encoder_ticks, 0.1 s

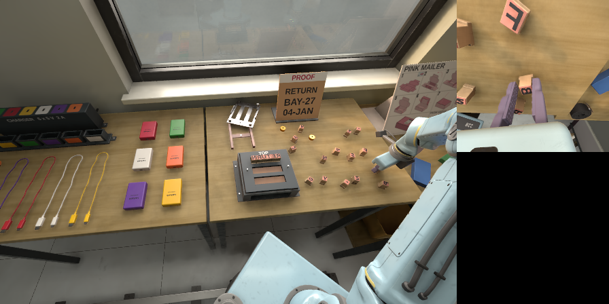R joints -5 45 -8 92 -6 50 100, 627 -1 26, 1 -1 -100, 88 -48 1, 25. Torso joints 502. Base. Camera -4 229 628, 45 35 -82, 62 -78 0
1992,2558,1962,3090,1977,2622,3184,25,502,0,0,2048

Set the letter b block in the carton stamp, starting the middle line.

1991,2557,1963,3097,1979,2615,3186,16,502,0,0,2048
